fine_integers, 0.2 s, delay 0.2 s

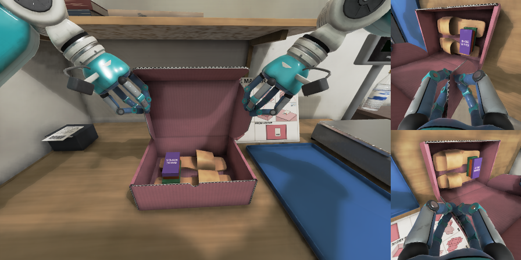R 469 -155 228, 22 48 -85, 71 51 48, 3, tips 0 -9 119, 0 0 114, 0 7 117, -20 0 122. L 480 108 232, 21 -50 -84, -69 53 -49, 3, tips 0 6 116, 12 0 121, 0 -10 120, -12 0 119. Base. Head -3 29. Camera 168 -5 341, 88 -4 -48, -5 -100 0
46913,-15519,22789,-12790,-27253,-8647,331,0,-923,11909,9,0,11381,0,748,11728,-1954,0,12223,48004,10814,23171,12243,-27366,8838,285,0,604,11630,1157,0,12128,0,-1022,12035,-1227,0,11884,0,0,0,-494,4984

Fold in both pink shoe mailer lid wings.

43724,-14754,20813,-12318,-27863,-9621,0,0,1189,10102,-2097,0,9280,0,-2150,9030,2351,0,8437,44813,10259,20676,11810,-27979,9762,22,0,7,11247,-1342,0,10130,0,1406,10226,1179,0,10364,16,-2,0,-499,4987
